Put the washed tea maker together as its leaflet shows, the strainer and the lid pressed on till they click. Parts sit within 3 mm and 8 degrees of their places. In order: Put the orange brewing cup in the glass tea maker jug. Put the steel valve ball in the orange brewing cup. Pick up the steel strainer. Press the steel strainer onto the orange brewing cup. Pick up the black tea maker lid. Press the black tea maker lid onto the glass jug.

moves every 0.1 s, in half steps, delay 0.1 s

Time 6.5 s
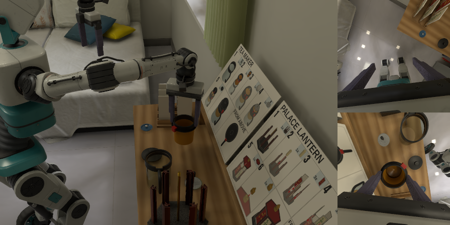C534 R513687510501600500403501523083e449617469 L415650591500600500566500425128e351595629

R480462472501462502500e483494474
R479468466499464502500
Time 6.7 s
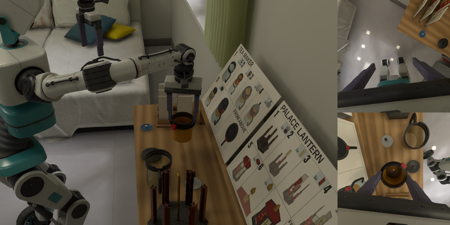C534 R511683508501600501401501511083e448616467 L415650591500600500566500425128e351595629

R478474462498464501500
R473480460500464500500
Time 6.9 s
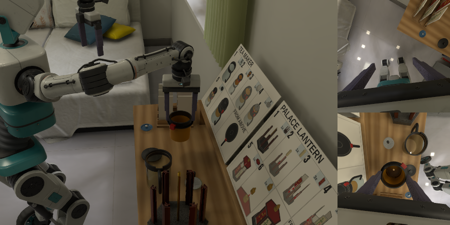C534 R508679503500600500400500493083e445618461 L415650591500600500566500425128e351595629

R472484458500464500500
R472490458498462501500
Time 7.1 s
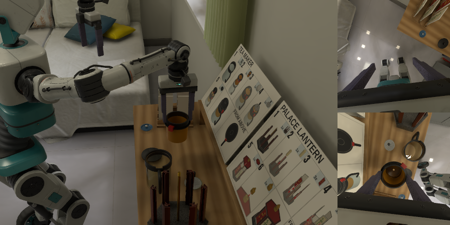C534 R505677498501600501402501479083e443621456 L415650591500600500566500425128e351595629

R472492456499462502500
R472492456501464502500
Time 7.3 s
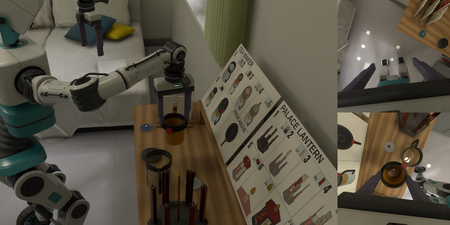C534 R503677494501600500405501468083e442623454 L415650591500600500566500425128e351595629

R472492456500464500500e483542467
R475494459498468501500e483530475 L500500500
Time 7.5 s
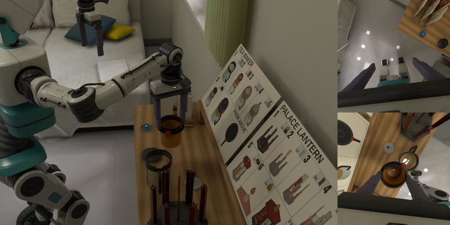C534 R500676489500600501411501455083e440629449 L415650591500600500566500425128e351595629

R476494465498472501500e489540480
R480494470498474501500e492532486
